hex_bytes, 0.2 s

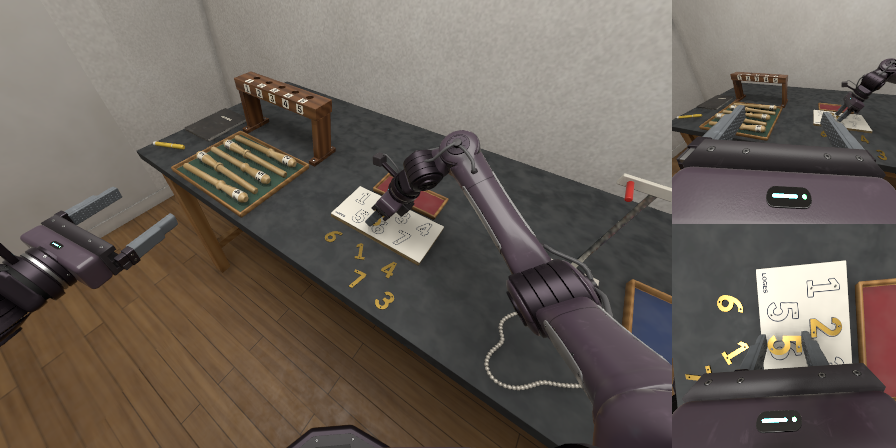R 108 545 518, -34 91 26, 61 0 79, 49. L -309 314 312, 42 7 90, 90 8 -43, 110. Camera 597, 0 75 67, 100 0 0

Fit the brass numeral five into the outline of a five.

83D7FE81C800800800940800800800800800800000
